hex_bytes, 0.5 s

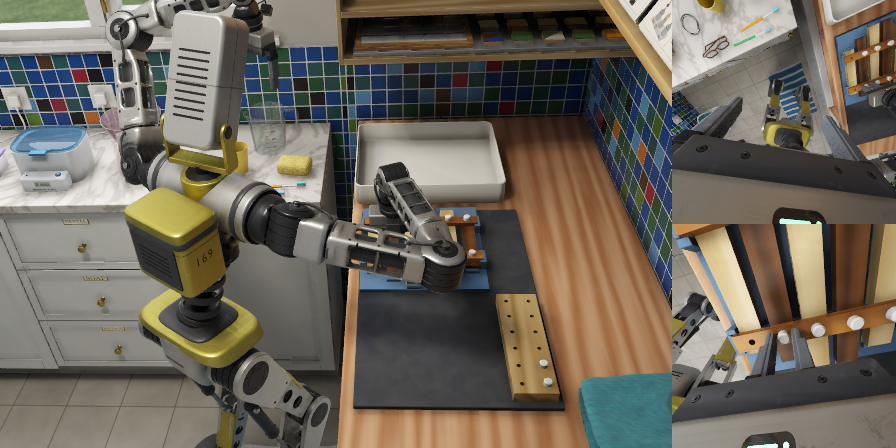R 77 1067 1300, 0 100 1, 100 0 -6, 22. L -228 705 1515, 0 100 0, 79 0 -62, 110. Base. Camera 1132, -3 60 80, 100 6 0

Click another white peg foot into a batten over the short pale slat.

66097A66D7EC7F1801BEC800800800800800800000800800800
